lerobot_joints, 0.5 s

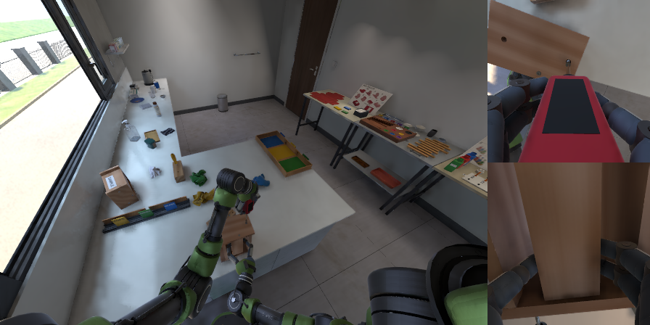R joints -62 -10 70 -92 -87 30, 433 -8 1002, 96 27 0, -27 96 0, 53, tips 0 -36 145, 12 35 146, -12 35 146. L joints -30 20 111 20 -95 156, 499 -64 1210, -1 1 -100, 47 -88 -1, 35, tips 0 26 144, 12 -27 146, -12 -25 146. Torso joints 839. Base. Head -6 43. Camera 113 -8 1850, 72 -7 -69, -10 -99 0
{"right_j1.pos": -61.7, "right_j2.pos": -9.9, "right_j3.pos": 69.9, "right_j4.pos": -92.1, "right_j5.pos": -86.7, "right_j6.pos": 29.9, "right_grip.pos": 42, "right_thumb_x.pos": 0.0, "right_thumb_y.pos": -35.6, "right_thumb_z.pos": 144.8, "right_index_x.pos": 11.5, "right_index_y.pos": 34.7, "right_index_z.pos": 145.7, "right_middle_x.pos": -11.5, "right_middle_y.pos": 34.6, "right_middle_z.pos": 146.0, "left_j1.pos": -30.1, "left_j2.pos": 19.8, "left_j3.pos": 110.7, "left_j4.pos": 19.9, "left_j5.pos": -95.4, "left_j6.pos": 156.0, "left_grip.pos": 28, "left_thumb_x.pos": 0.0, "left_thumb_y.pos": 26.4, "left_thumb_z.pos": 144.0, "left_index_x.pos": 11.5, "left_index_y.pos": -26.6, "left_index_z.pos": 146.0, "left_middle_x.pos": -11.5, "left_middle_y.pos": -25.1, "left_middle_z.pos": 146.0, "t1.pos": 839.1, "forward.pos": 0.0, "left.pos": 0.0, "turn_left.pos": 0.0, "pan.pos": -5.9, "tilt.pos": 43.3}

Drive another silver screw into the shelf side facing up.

{"right_j1.pos": -61.6, "right_j2.pos": -10.2, "right_j3.pos": 70.3, "right_j4.pos": -92.4, "right_j5.pos": -86.2, "right_j6.pos": 29.9, "right_grip.pos": 30, "right_thumb_x.pos": 0.0, "right_thumb_y.pos": 0.8, "right_thumb_z.pos": 133.2, "right_index_x.pos": 11.5, "right_index_y.pos": 2.1, "right_index_z.pos": 134.4, "right_middle_x.pos": -11.5, "right_middle_y.pos": 2.0, "right_middle_z.pos": 134.7, "left_j1.pos": -29.9, "left_j2.pos": 18.8, "left_j3.pos": 110.1, "left_j4.pos": 20.6, "left_j5.pos": -94.1, "left_j6.pos": 154.8, "left_grip.pos": 16, "left_thumb_x.pos": 0.0, "left_thumb_y.pos": -9.1, "left_thumb_z.pos": 126.4, "left_index_x.pos": 11.5, "left_index_y.pos": 2.8, "left_index_z.pos": 135.0, "left_middle_x.pos": -11.5, "left_middle_y.pos": 3.9, "left_middle_z.pos": 135.0, "t1.pos": 838.5, "forward.pos": 0.0, "left.pos": 0.0, "turn_left.pos": 0.0, "pan.pos": -5.9, "tilt.pos": 43.3}
